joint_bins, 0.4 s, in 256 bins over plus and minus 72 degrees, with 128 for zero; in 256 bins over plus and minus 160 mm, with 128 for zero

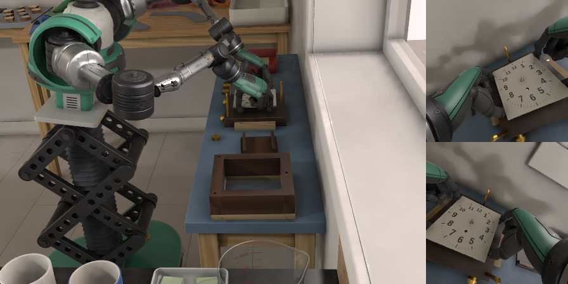R joints 89 48 -87 114 51 -65 79, 534 -72 902, -1 24 -97, 100 -2 -1, 47, tips 12 5 124, 15 90 124, 6 44 74, -10 40 66, -22 39 59. L joints 108 45 -108 113 56 -55 88, 535 64 899, -1 -24 -97, -100 -1 1, 47, tips 11 -5 124, 15 -89 124, 6 -44 74, -10 -40 66, -21 -40 59. Torso joints 219. Base. Camera 562 -1502 1552, -10 88 -47, 99 8 -7

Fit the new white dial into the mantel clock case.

127 128 128 127 127 129 128 121 128 128 128 128 128 128 128 128 128 128 128 128 128 128 128 127 128 127 128 127 129 129 122 128 128 128 128 128 128 128 128 128 128 128 128 128 128 128 128 128 128 128
